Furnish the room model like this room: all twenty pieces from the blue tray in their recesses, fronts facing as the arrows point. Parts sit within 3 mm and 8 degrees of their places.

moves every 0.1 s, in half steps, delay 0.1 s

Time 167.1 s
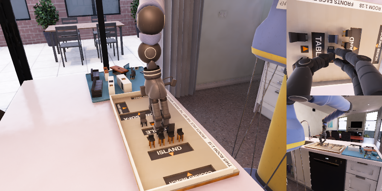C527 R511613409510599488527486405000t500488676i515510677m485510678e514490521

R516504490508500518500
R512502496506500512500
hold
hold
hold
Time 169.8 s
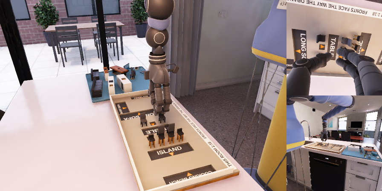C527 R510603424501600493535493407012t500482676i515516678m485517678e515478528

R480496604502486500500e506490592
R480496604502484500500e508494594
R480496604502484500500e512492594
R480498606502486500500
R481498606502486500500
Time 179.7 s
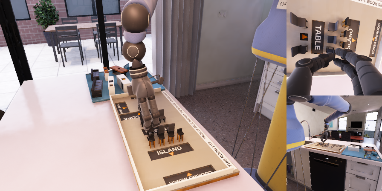C527 R501610406517597485530481407000t500488676i515511678m485509678e514493519

R502504500
R500500500
R498500502500500502500t500510496i500491496
R504500498504500508500
R512504494508500514500
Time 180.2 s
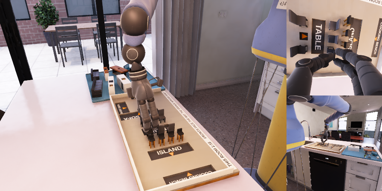C527 R501612406516598485531481407000t500488676i515511677m485509678e514494519

R516504490508500518500
R516504492508500518500
R512502496506500512500
hold
hold
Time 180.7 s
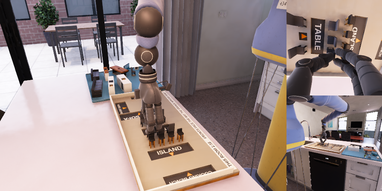C527 R503613405504600492532491406000t500488676i515510677m485509678e515491513

hold
hold
Rt500505498i500495498m500496498
Rt500499500i500499500m500499500
Rt500498500i500502500m500501500
Rt500497500i500503500m500503500
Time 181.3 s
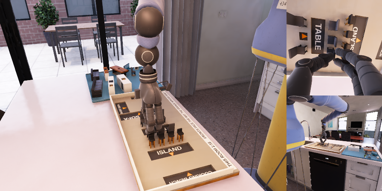C527 R503613405504600492532491406001t500487676i515511678m485510678e515491513

hold
hold
R502486498m500502500
R502466500i500501500m500502500
R498450520t500491500i500509500m500510500e500468516
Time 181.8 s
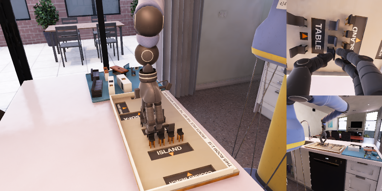C527 R503612405504600492532491406006t500485676i515514677m485513678e515490513

R489446552502496500500t500483500i500518500m500518500e497460550
R480458583502494500500t500476501i500525501m500525501e496470572
R474474601502494500500t500473500i500528500m500528500e496480588
R475488607502494500500t500472500i500528500m500529500e498488590
R475492605502494500500t500472500i500528500m500529500e502490590
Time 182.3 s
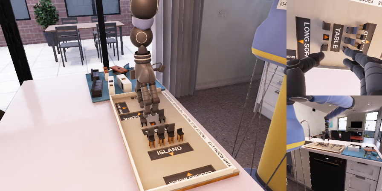C527 R498602424503600493536492407060t500458677i515541678m485541678e514482528

R475496607502494500500t500473500i500529500m500529500e504496588
R475498607502492500500t500473500i500524500m500524500e508494588
R473496607502492500500t500477500i500526499m500525499
R475498607502494500500t500483499
R474498605502494500500
